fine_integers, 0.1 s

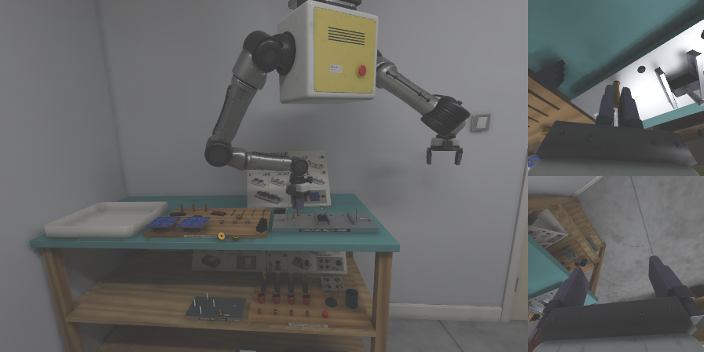R -119 -560 1038, 1 0 -100, -76 -65 -1, 94. L 123 48 886, 0 0 -100, -98 -20 0, 11. Base. Camera -714 638 1228, 87 -45 -20, -47 -88 -4
-11924,-55986,103805,-28476,13153,-66,9400,12270,4759,88576,-24331,19822,9,1096,0,0,0

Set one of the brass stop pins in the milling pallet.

-11898,-55968,103803,-28446,13173,-43,9400,12270,4758,88076,-24328,19816,15,0,7,0,0
